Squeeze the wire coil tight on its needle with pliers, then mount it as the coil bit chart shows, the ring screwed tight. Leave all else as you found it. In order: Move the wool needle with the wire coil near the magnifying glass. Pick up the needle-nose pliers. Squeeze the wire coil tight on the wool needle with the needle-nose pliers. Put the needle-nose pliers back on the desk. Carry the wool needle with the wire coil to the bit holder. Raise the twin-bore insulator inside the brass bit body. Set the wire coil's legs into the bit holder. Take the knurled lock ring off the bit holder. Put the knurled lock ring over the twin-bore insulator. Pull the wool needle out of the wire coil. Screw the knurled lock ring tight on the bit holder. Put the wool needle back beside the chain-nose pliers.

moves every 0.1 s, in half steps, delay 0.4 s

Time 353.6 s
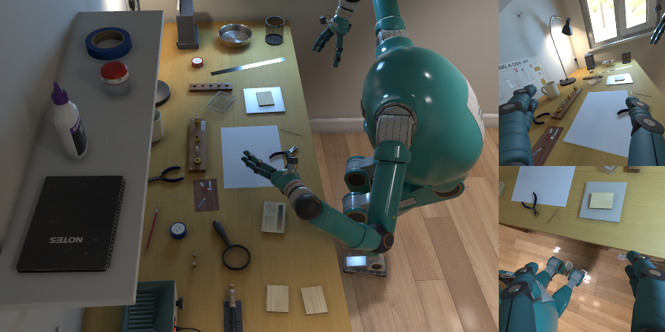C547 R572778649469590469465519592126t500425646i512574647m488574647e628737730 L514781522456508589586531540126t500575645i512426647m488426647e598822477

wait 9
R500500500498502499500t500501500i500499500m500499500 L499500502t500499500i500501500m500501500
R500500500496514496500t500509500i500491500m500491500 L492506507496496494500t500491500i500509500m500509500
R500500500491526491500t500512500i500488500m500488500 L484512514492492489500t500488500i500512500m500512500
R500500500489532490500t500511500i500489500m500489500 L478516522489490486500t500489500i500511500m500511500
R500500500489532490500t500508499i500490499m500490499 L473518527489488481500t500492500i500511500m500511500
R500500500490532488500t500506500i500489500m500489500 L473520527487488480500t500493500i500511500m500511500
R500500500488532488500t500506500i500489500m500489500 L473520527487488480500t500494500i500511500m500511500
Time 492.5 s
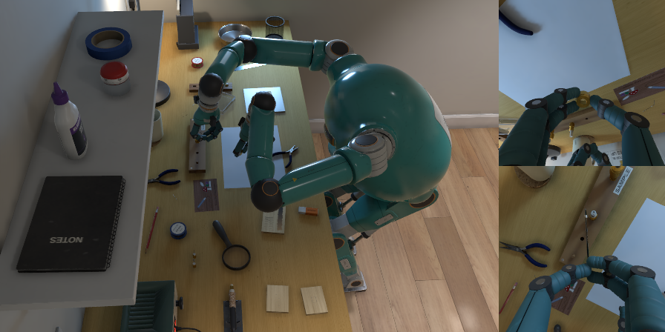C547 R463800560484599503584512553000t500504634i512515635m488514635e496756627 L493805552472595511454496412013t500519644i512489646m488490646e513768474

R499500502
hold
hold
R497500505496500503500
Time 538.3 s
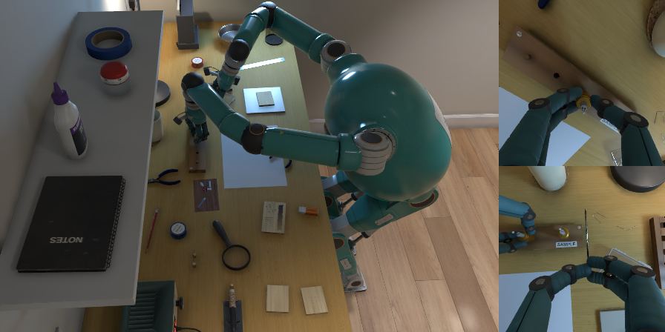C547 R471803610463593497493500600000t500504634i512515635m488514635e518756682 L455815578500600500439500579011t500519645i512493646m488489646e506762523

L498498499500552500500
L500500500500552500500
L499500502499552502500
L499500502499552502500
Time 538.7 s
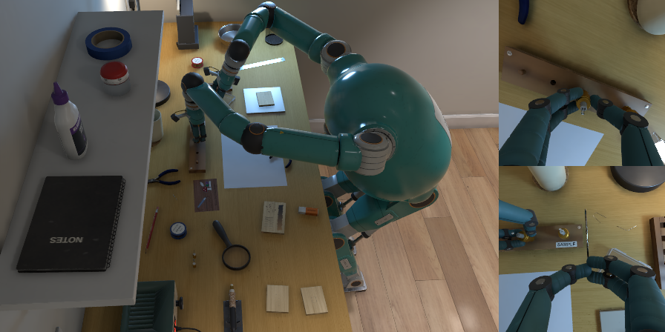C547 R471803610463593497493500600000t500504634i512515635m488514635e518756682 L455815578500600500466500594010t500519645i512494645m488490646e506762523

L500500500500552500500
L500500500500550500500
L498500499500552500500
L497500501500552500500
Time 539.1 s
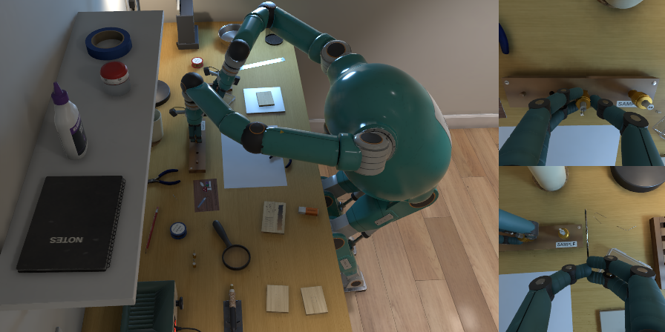C547 R471803610463593497493500600000t500504634i512515635m488514635e518756682 L455815578500600500504500600010t500519645i512494646m488490646e506762523

L499500502500552500500m500518491
L500498500500552500500
L500498500500550500500
L500500500500552500500
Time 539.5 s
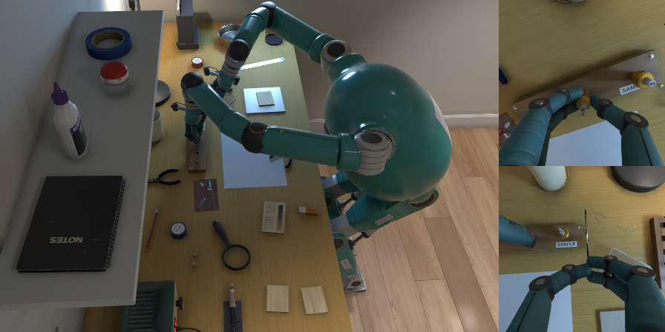C547 R471803610463593497493500600000t500504634i512515635m488514635e518756682 L455815578500600500541500591010t500519645i512494645m488490646e506762523

L499500502500552500500
L499500502500550500500
L500498500500550500500
L500498500500552500500
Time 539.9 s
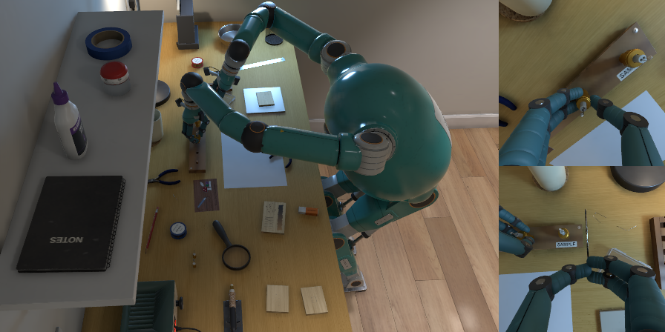C547 R471803610463593497493500600000t500504634i512515635m488514635e518756682 L455815578500600500572500569010t500519645i512494645m488490646e506761524

L500500500500552500500
L501500503500552500500
L502500501500552500500i500513494
L502498501500552500500
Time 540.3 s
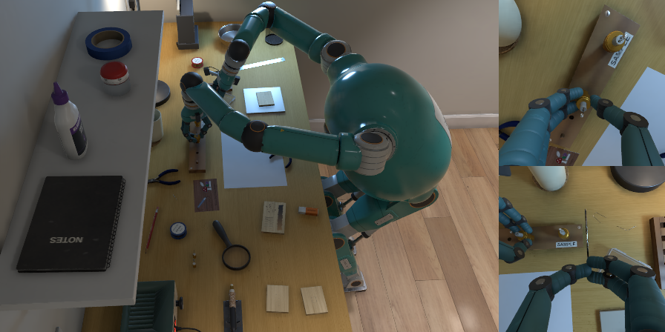C547 R471803610463593497493500600000t500504634i512515635m488514635e518756682 L455815578500600500593500538010t500519645i512494645m488490646e506761524

L500498500500552500500
L500500500500550500500
L502500501499550502500
L502500501499552502500
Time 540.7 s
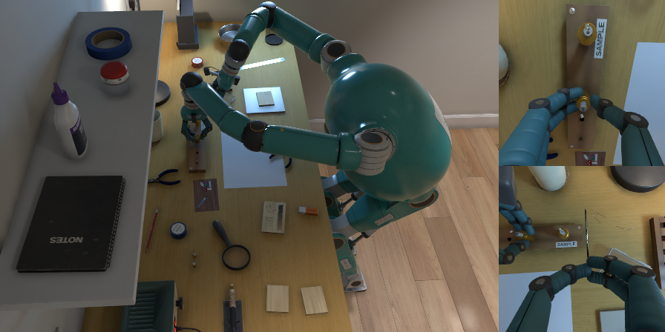C547 R471803610463593497493500600000t500504634i512515635m488514635e518756682 L455815579500600500600500500010t500519645i512494645m488490646e506761525

L500500500500552500500
L500498500500538500500
L500498500500518500500
Li500512494m500519490
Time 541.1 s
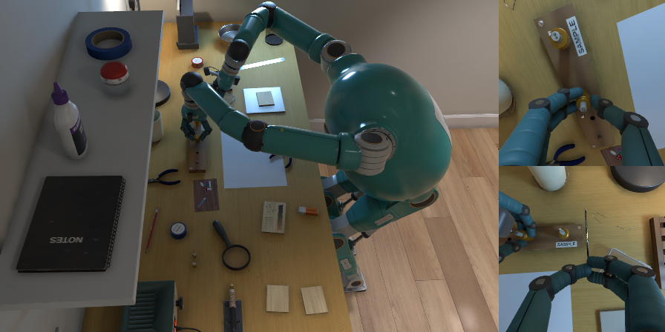C547 R471803610463593497493500600000t500504634i512515635m488514635e518756682 L455815579500600500593500463010t500519645i512494645m488490646e506761524

hold
Lt500481492i500512495m500518491
Lt500491497i500506498m500509496
Lt500501500i500499500m500500501
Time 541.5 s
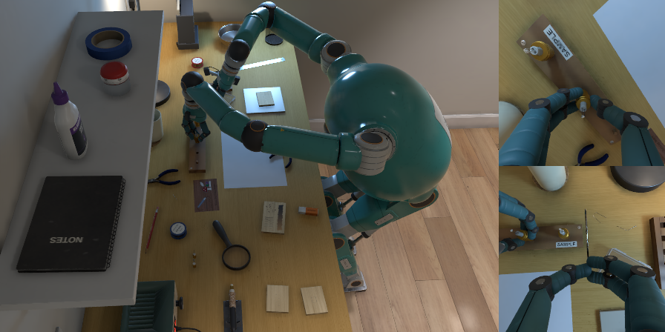C547 R471803610463593497493500600000t500504634i512515635m488514635e518756682 L455815579500600500579500439010t500519645i512493646m488490646e506761524

Lt500502500i500499500m500498500
Lt500502500i500497500m500497500
Lt500502499
Lt500501500
hold
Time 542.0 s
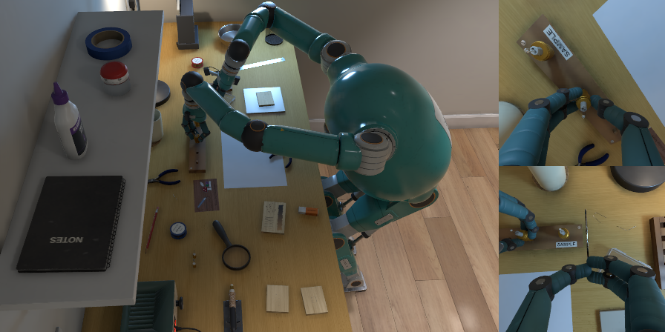C547 R471803610463593497493500600000t500504634i512515635m488514635e518756682 L455815579500600500579500439013t500521645i512492646m488489647e506761524

Lt500498500
L500500500500474500500t500496500
L500500500500434500500t500496500
L499500497501406498500t500497500
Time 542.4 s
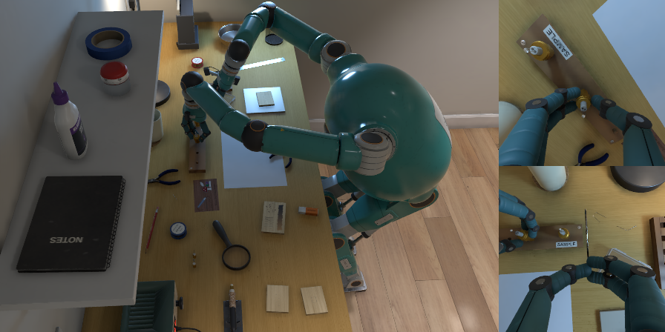C547 R471803610463593497493500600000t500504634i512515635m488514635e518756682 L455815579500600500579500439018t500523645i512490646m488486646e506761524

L499500497501400498500t500497500
L499502497500398500500t500497499i500500499
L499502497500398500500
L499500497501396498500m500501499
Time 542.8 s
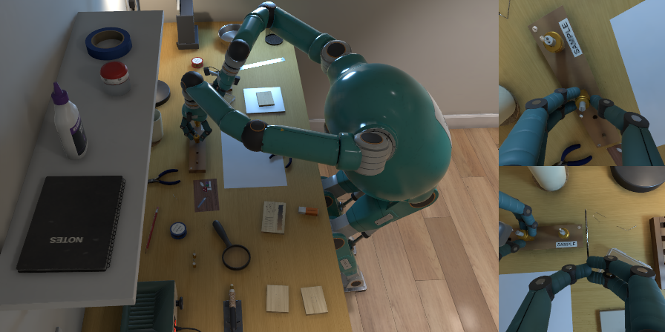C547 R471803610463593497493500600000t500504634i512515635m488514635e518756682 L455815579500600500594500466015t500520645i512490646m488486647e506761524

L500500496501398498500t500498499
L502500496500398500500
L502500496500398500500e497508496
L501500498500424500500
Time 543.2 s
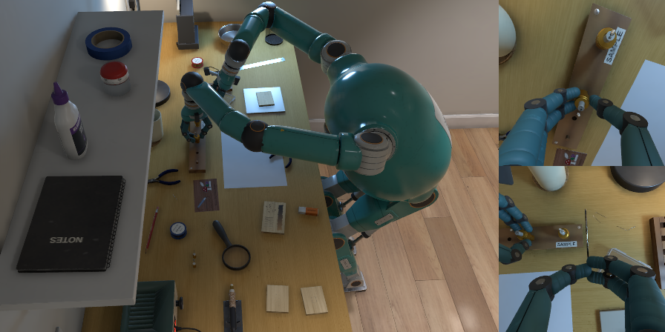C547 R471803610463593497493500600000t500504634i512515635m488514635e518756682 L455815578500600500592500540014t500519645i512489646m488485647e506761524

L500500500500464500500
Lt500497500i500501500
hold
Lt500496499i500503500m500502500
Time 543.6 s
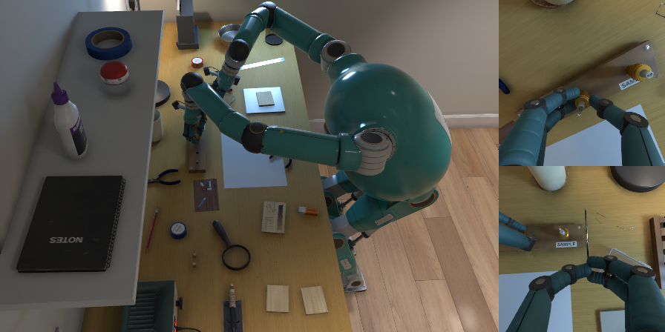C547 R471803610463593497493500600000t500504634i512515635m488514635e518756682 L455815578500600500541500591015t500519645i512489646m488486646e506762523

L502500501t500502499i500490500m500491500
L503500504t500504499i500486500m500489500
L502500505t500506500i500485500m500489500
Li500493501m500496501
L499500502500472500500i500499501
L500500500501432498500t500501501
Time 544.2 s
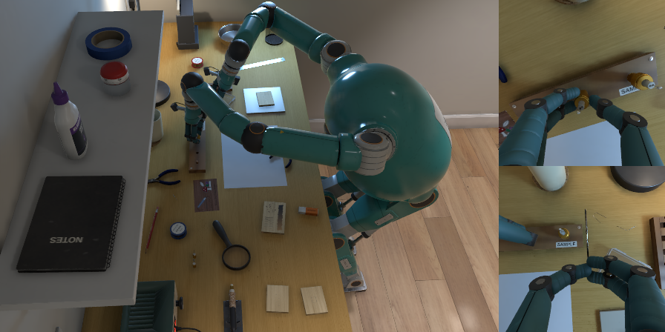C547 R471803610463593497493500600000t500504634i512515635m488514635e518756682 L455815578500600500534500594015t500519645i512488646m488485646e506762523

L500500500501406498500m500501500
L500500500500398500500
L498500499500396500500
L499500497500394500500
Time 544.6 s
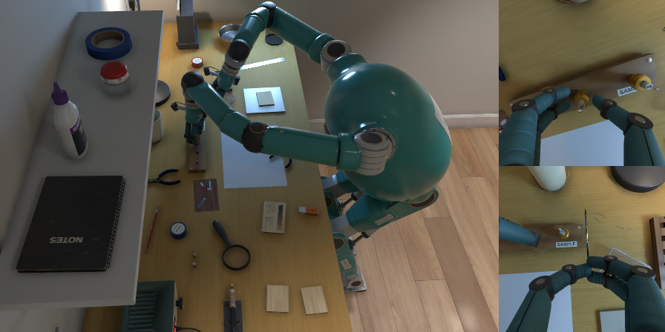C547 R471803610463593497493500600000t500504634i512515635m488514635e518756682 L455815579500600500526500596032t500524645i512475647m488475647e506762524

L499500497501396498500
L500500500501396498500
L500500500500394500500
L501500498500396500500
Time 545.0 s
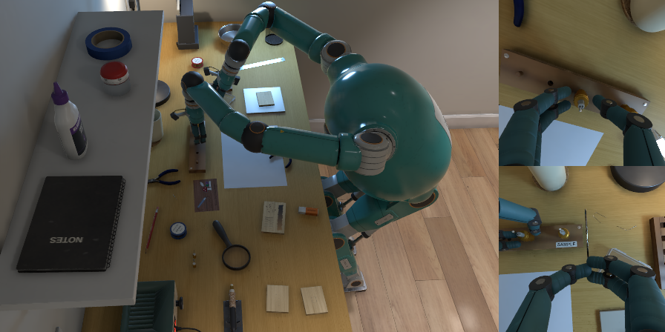C547 R471803610463593497493500600000t500504634i512515635m488514635e518756682 L455815579500600500456500590031t500525646i512476647m488476647e506762524

L501500498500396500500
L501500498501396498500
L500500500501396498500
L501500498500396500500
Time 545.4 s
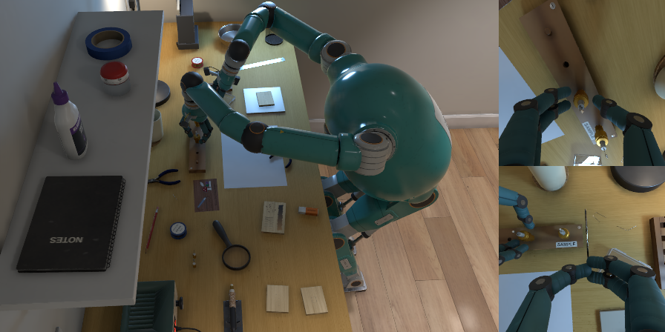C547 R471803610463593497493500600000t500504634i512515635m488514635e518756682 L455815578500600500406500533031t500525646i512476647m488476647e506762524

L502500501500396500500
L501500498501396498500
L500500500501396498500
L500500500500396500500
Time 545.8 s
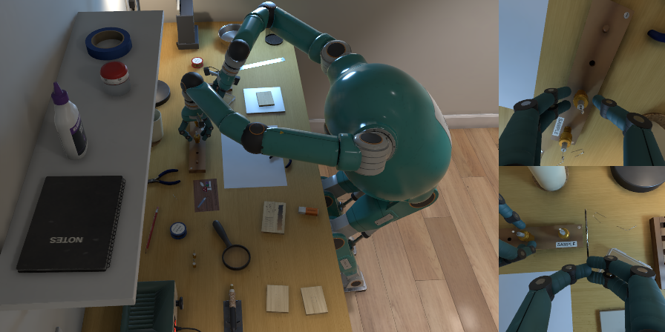C547 R471803610463593497493500600000t500504634i512515635m488514635e518756682 L455815578500600500409500458031t500525646i512476647m488476647e506763524

L502500501500396500500
L502500501501394498500
L500500500501424498500
L500500500500464500500
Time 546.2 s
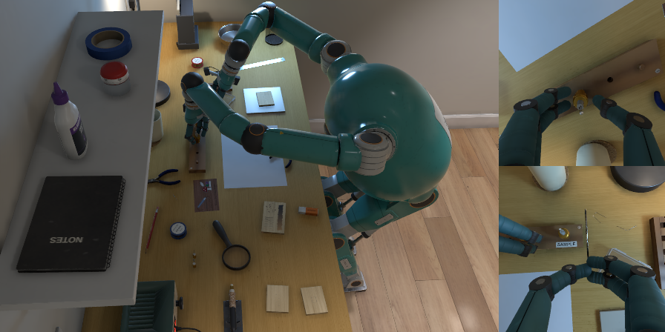C547 R471803610463593497493500600000t500504634i512515635m488514635e518756682 L455815578500600500464500407031t500525646i512476647m488476647e506763523

hold
hold
Lt500499500i500501500m500501500
Lt500495500i500506500m500506500
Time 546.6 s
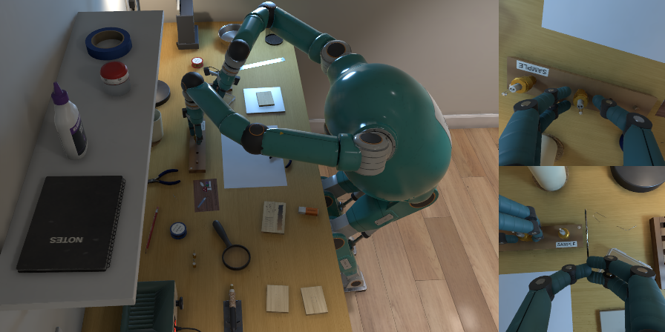C547 R471803610463593497493500600000t500504634i512515635m488514635e518756682 L455815578500600500532500405031t500525646i512476647m488476647e506763523

Lt500495500
Lt500495500i500506500m500506500
Lt500495500i500506500m500506500
Lt500495500i500506500m500506500
Lt500495500i500506500m500506500
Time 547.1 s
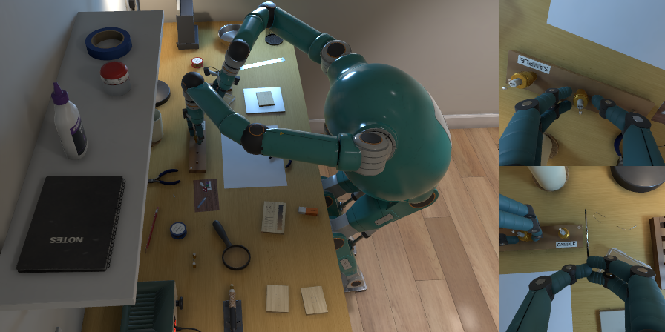C547 R471803610463593497493500600000t500504634i512515635m488514635e518756682 L455815578500600500536500407026t500522646i512479647m488479647e506763523

Lt500499499i500502499m500502499
Lt500487494i500510495m500510495
Lt500476487i500519491m500519491
Lt500470483i500523489m500523489
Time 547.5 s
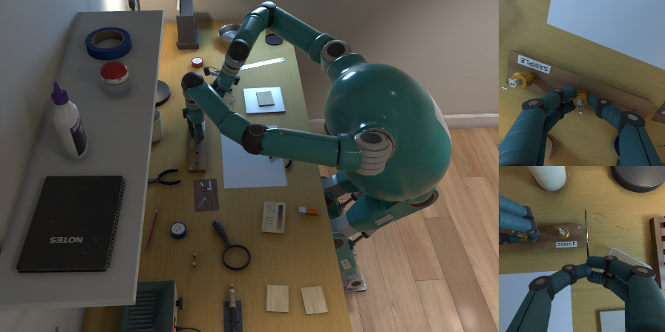C547 R471803610463593497493500600000t500504634i512515635m488514635e518756682 L455815578500600500536500407015t500517646i512485647m488485647e506763523

L500500500500516500500i500523489
L500498500500542500500m500521490
L500498500500560500500i500524488
L500500500500564500500
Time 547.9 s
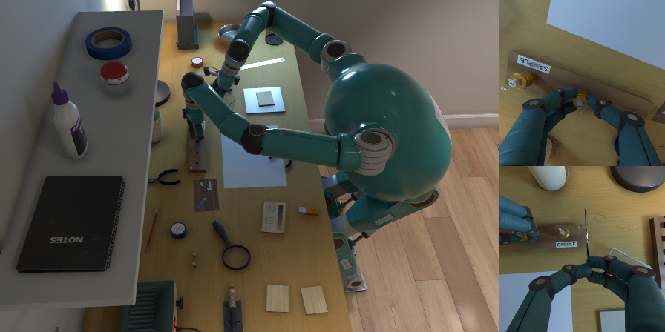C547 R471803610463593497493500600000t500504634i512515635m488514635e518756682 L455815578500600500536500407011t500515644i512487646m488487646e506763523

L498500499500564500500
L498498499499564502500
L501498498499566502500
L501500498500566500500
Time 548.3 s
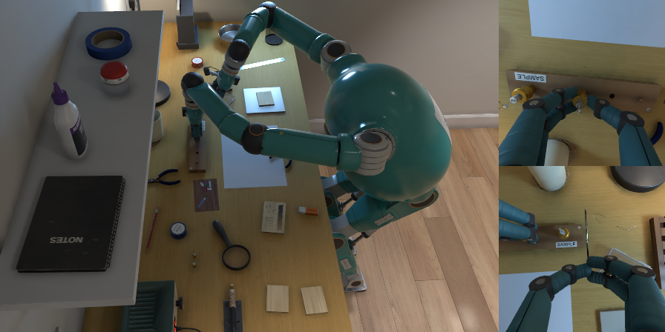C547 R471803610463593497493500600000t500504634i512515635m488514635e518756682 L455815578500600500504500400010t500514644i512486646m488488646e506763523

L498500499500564500500
L498500499499564502500
L500500500499566502500
L498500499500564500500
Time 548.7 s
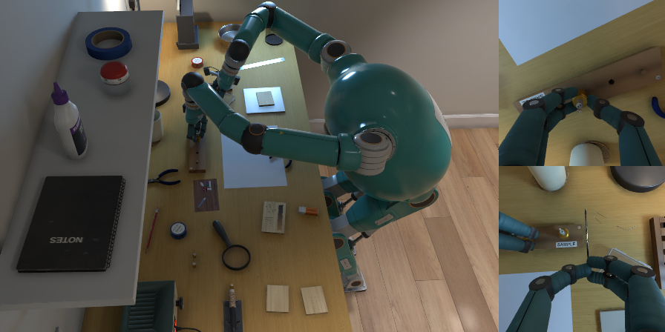C547 R471803610463593497493500600000t500504634i512515635m488514635e518756682 L455815578500600500458500409010t500514644i512486646m488488646e506763523

L498500499498564499500
L500500500499564502500
L500500500499564502500
L498500499500564500500
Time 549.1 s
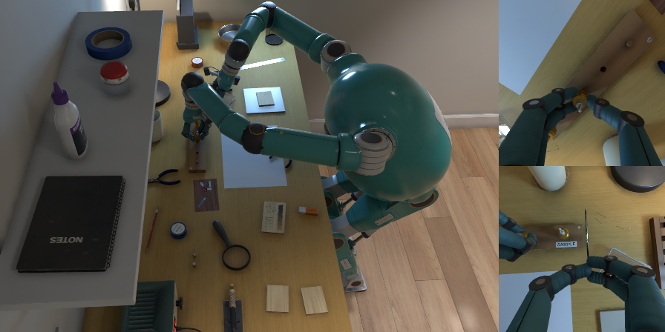C547 R471803610463593497493500600000t500504634i512515635m488514635e518756682 L455815578500600500420500439010t500514644i512486646m488488646e506762523

L498498499500564500500
L500500500500566500500
L500500500499564502500
L499500502499564502500
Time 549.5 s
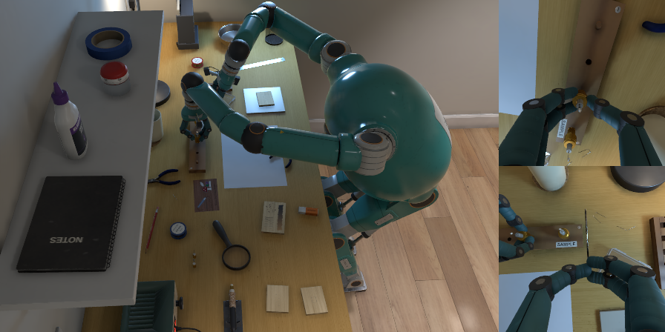C547 R471803610463593497493500600000t500504634i512515635m488514635e518756682 L455815578500600500402500482010t500514644i512486646m488488646e506762523

L498500499499566502500
L500500500500566500500
L500500500500564500500
L500500500499564502500
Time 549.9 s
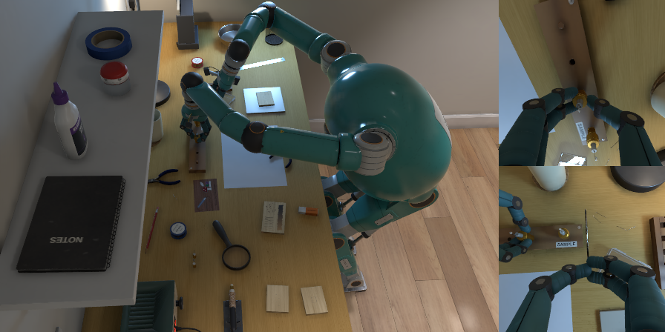C547 R471803610463593497493500600000t500504634i512515635m488514635e518756682 L455815578500600500405500530010t500514644i512486646m488488646e506762524

L498500499499564502500
L498500499500564500500
L500500500500566500500
L500498500499566502500
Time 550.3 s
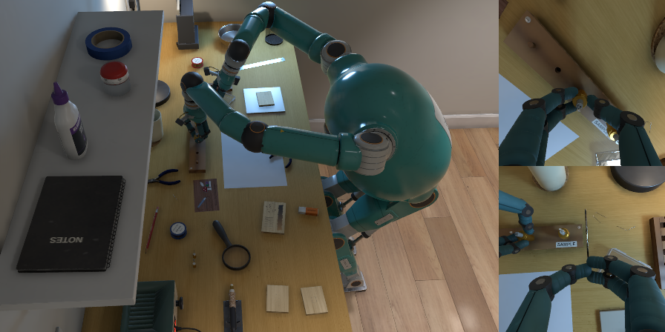C547 R471803610463593497493500600000t500504634i512515635m488514635e518756682 L455815579500600500429500571010t500514644i512486646m488488646e506762524

L500498500499566502500
L500500500500564500500
L500500500500566500500
L499498502500566500500
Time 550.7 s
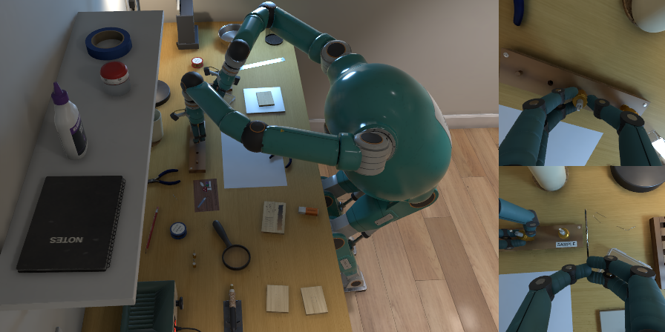C547 R471803610463593497493500600000t500504634i512515635m488514635e518756682 L455815579500600500470500595010t500514644i512486646m488488646e506762524

L497498501500554500500
L497500501500538500500
L498500499501526503500
L500500500500492500500t500473485i500525487m500519491
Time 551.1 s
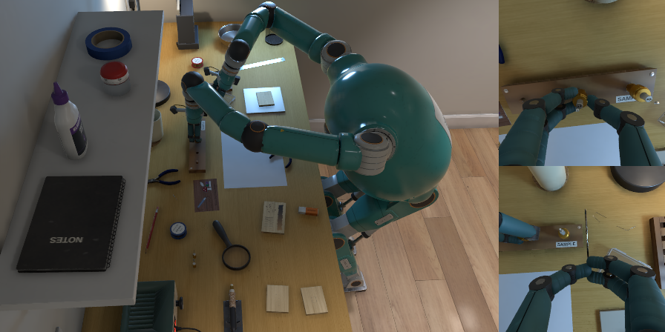C547 R471803610463593497493500600000t500504634i512515635m488514635e518756682 L455815579500600500517500599010t500514644i512486646m488488646e506761524

hold
hold
hold
hold
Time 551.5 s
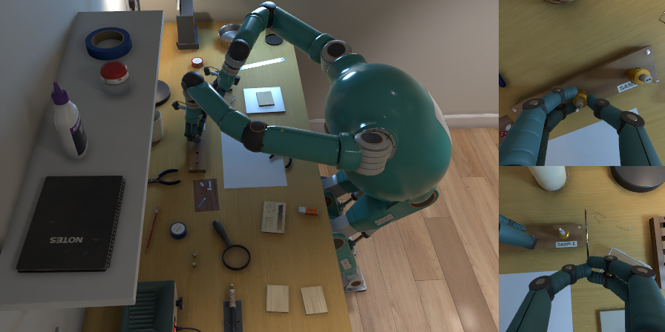C547 R471803610463593497493500600000t500504634i512515635m488514635e518756682 L456815579500600500540500592010t500514644i512486646m488489645e506761524

L500500500500510500500
L500500500500520500500
L500500500500524500500
L500500500500524500500
L498500499500520500500
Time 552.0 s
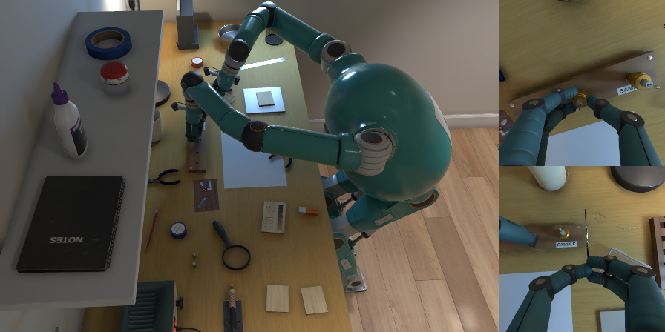C547 R471803610463593497493500600000t500504634i512515635m488514635e518756682 L455815579501600500534500594009t500514644i512486646m488489646e506761524

L500500500500498500500
L500500500500492500500
hold
hold
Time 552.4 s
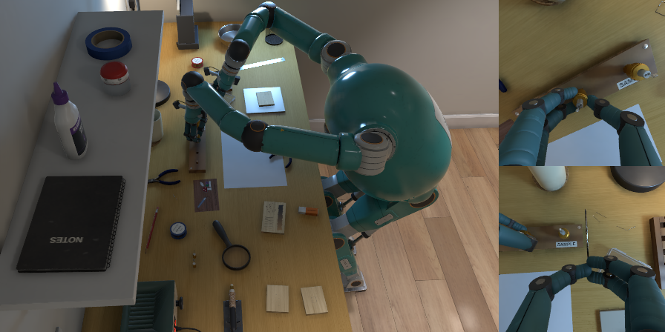C547 R471803610463593497493500600000t500504634i512515635m488514635e518756682 L456815579501600500549500587010t500514644i512486646m488489645e506761524

hold
R512494499504488497500 Lt500476487i500524488m500516493
R524490496509474495500 Lt500488495i500512495m500507497
R537486494512464495500 Lt500501500i500499500m500499500
R544484493515456492500 Lt500502500i500499500m500498500
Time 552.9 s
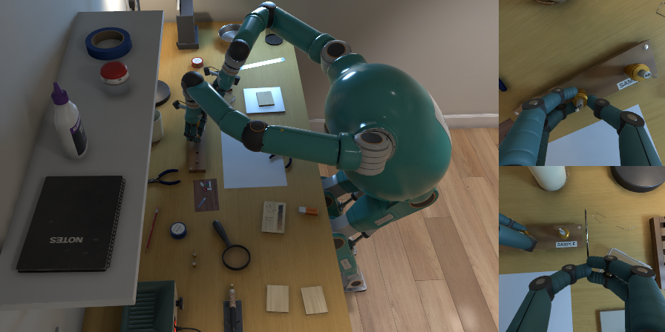C547 R471803610463593497493500600000t500504634i512515635m488514635e518756682 L456815579501600499546500589010t500514644i512486646m488489645e506761524

R546484493515452492500 Lt500502500i500498500m500497500
R546488493513452491500 Lt500503500i500497500m500496500
R547492494513452491500 Lt500510500i500490499m500488500
R546494493514452494500 Lt500512501i500490500m500487501
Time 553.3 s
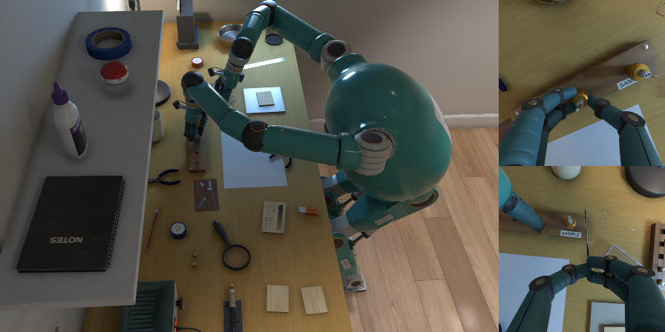C547 R477801609467594496473494596000t500504634i512515635m488514635e519755682 L456815579501600499547500589013t500516645i512484647m488488646e506761524

R546498492512450495500 Lt500508501i500493500
R544500488512450495500e501488498
R537500483512450495500e492492489 L500496500m500498500
R531500473511450496500 L500486500
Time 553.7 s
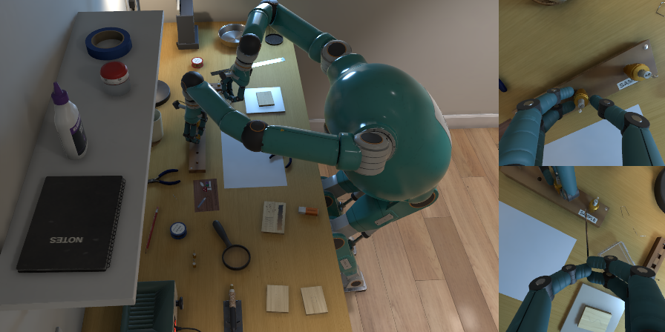C547 R487798608474596496440487579000t500504634i512515635m488514635e520753682 L456815579501600500547500588026t500523645i512478646m488480646e506761524

R526500466510450498500 L500468500
R524500461508450497500 L501448498
R525500459508450497500 L504428491499498502500
R525500459507450499500 L510420480501496503500
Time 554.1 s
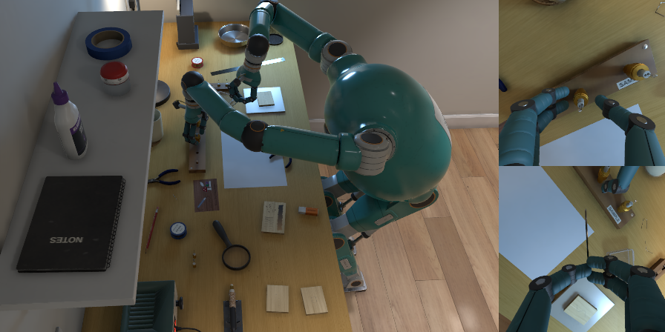C547 R496798605479598495415484551000t500504634i512515635m488514635e519751682 L456815579501600500547500588038t500528646i512473647m488473647e506761524

R524500461506454501500 L521442457501494507500
R520500463506458501500e478496467 L535474435502490510500
R523500462507456499500 L542492418501486512500
R526500461505452498500 L545494413501486512500
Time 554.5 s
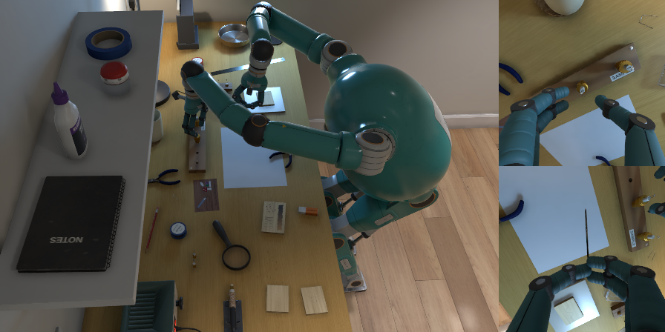C547 R501798596482598494403483515000t500504634i512515635m488514635e513752675 L456802578500600499546501589038t500528646i512473647m488473647e506756524

R530500461507450499500 L547496409503484513500
R532500462507450499500 L547496409503484513500
R536500464508450497500 L548496408501484512500
R540500468508450497500 L548496408501486512500
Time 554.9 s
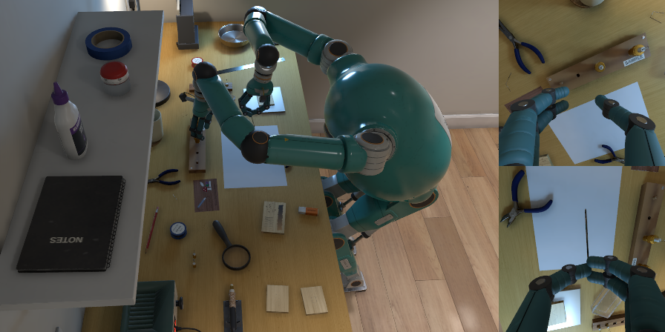C547 R506798588484599493403483481000t500504634i512515635m488514635e508752667 L463796563492600500539503592038t500528646i512473647m488473647e506752504

R541500471509450495500 L547496409503486513500
R541500471510452494500e485496450 L547496409503484513500
R539500470509452491500e486498446 L546496411501484512500
R535500470509454491500e486502451 L546496416501486512500
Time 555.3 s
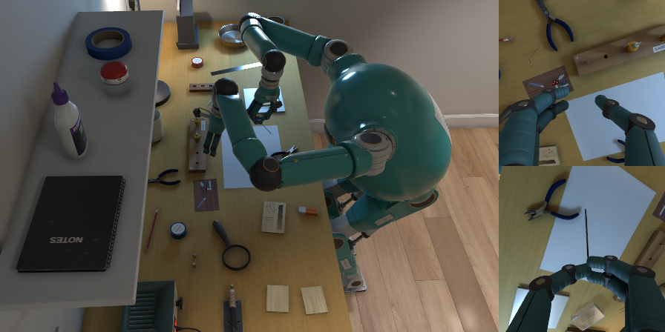C547 R514798580488599493417486445000t500504634i512515635m488514635e503753657 L473795544481598500527505596038t500528646i512473647m488473647e512752479

R527502473509460491500 L540498428500488509500
R521500475506466492500 L532496440500490509500
R513500482503478495500 L519498461500492504500
R505498494501490498500
